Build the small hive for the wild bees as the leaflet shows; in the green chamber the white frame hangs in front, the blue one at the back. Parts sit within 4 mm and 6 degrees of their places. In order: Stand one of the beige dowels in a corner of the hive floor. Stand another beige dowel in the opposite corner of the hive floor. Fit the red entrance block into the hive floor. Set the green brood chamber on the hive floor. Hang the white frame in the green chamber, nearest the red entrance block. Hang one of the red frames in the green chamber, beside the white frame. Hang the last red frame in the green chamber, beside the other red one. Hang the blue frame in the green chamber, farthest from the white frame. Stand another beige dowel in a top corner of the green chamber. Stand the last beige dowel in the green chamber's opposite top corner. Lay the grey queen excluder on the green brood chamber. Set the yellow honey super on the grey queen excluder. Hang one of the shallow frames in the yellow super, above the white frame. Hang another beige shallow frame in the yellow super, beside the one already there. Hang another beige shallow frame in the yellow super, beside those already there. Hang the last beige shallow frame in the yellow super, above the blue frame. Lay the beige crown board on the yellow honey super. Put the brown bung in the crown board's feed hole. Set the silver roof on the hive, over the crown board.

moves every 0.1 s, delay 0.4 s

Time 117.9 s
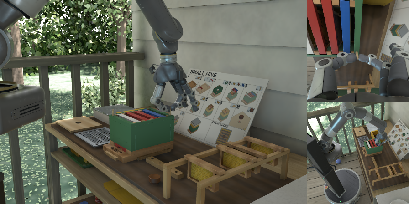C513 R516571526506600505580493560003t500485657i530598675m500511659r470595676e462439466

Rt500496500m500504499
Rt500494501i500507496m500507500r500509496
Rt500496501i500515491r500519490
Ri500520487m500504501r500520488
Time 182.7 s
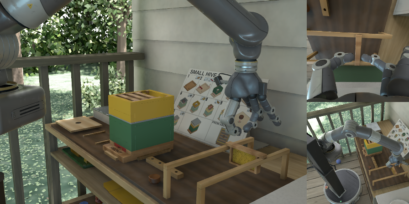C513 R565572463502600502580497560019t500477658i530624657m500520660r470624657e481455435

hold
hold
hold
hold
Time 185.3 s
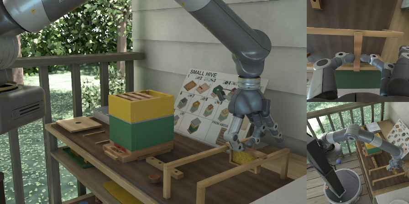C513 R567582462503600502580496560013t500480658i530618663m500516660r470617664e485460435

R495455506
R490453512i500494503
R482458521
R475467528500500501500i500496502e480477508
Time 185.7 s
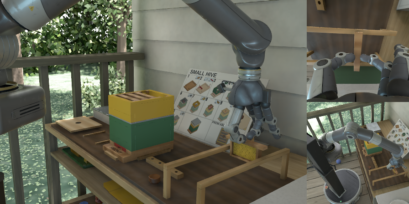C513 R567573462503600502580496560012t500480658i530607670m500516660r470604673e483457435

R469477534i500495502e480479509
R467483536500500502500
R466486538
R466487539499500501500i500498501r500506496
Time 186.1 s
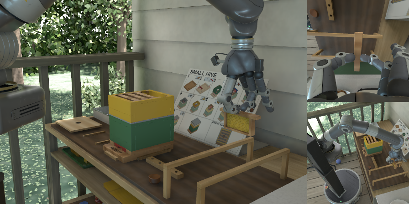C513 R561554469503600502580496560012t500480658i530600674m500516660r470602674e474446438

R466487538499500501500
R466487538
R466487538
R466487538500500502500
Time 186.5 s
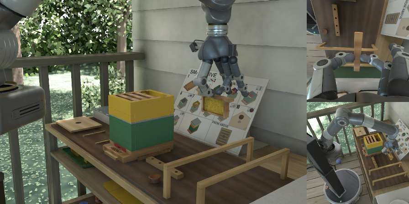C513 R545547485502600502580497560012t500480658i530596676m500516660r470602674e465437443

R466487538e487493510
R466487538499499501500e487493510
R465488538
R466487539500500501500
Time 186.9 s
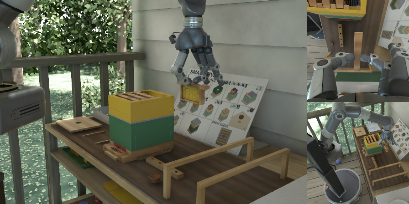C513 R530541501502600501580498560012t500480658i530595676m500516660r470603673e456430449

R468489536
R471492532500500501500
R477502526
R484512518500499501500
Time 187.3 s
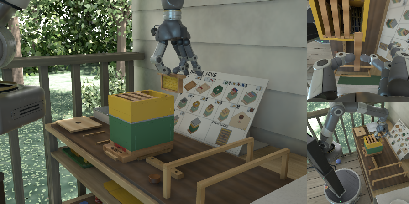C513 R514535518501600500579499561012t500480658i530595676m500516660r470603673e449427454

R492515510
R497513504
R498509501
R499505500
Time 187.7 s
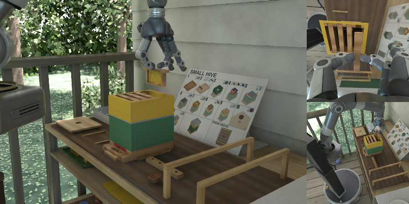C513 R502534531500600500580500561012t500480658i530595676m500516660r470603673e446426460

hold
hold
hold
R500500500
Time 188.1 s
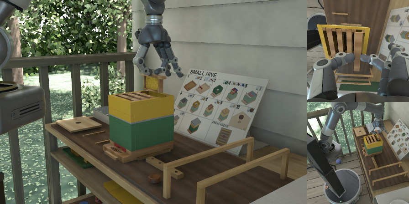C513 R500540533499600500579501561012t500480658i530595676m500516660r470603673e447427462

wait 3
R501504500500501500500
R501511500499501499500
R500520500
R500526500e512508503
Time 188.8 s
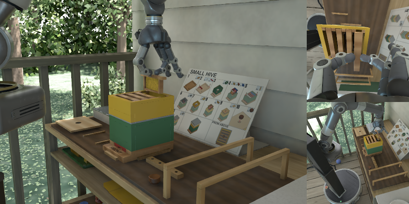C513 R500540533499600500579501561012t500480658i530595676m500516660r470603673e448427462

R500526500
R500521500
R499515500
R499510500
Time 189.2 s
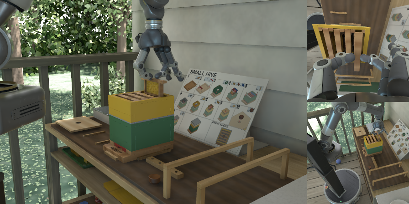C513 R501545533500600499580501560012t500480658i530595676m500516660r470603673e449429463

R500507499
R500505500
R500502500
hold
